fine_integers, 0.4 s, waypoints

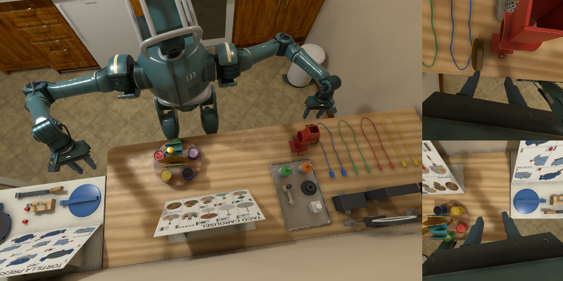R 407 -369 1144, 33 6 -94, 21 -98 1, 41. L 222 627 960, 20 -3 -98, -12 -99 1, 54. Base. Camera 660 87 1920, -36 3 -93, 12 99 -2
40737,-36915,114412,-30490,-3258,-5294,4073,22188,62729,95959,31012,-1921,3148,5408,0,0,0

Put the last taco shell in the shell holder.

40749,-36914,114396,-30494,-3256,-5286,4074,24628,67142,89802,31292,-280,3136,5408,-14,-1,-1
